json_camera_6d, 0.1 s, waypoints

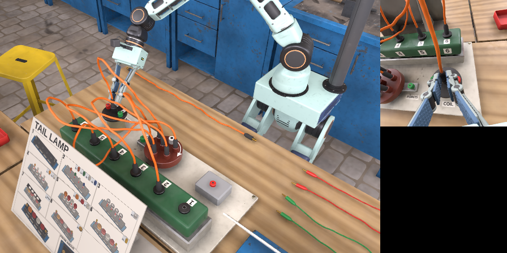R -251 -96 1226, -33 94 0, -90 -31 30, 14. Base. Camera 905, 2 -73 -68
{"arm": {"position": [-0.251, -0.096, 1.226], "rotation": [-0.283, -0.097, -0.954, -0.902, -0.313, 0.299], "gripper": 0.014}, "base": [0.000, 0.000, 0.000]}

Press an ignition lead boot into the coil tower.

{"arm": {"position": [-0.251, -0.097, 1.225], "rotation": [-0.288, -0.086, -0.954, -0.902, -0.310, 0.301], "gripper": 0.028}, "base": [0.000, 0.000, 0.000]}
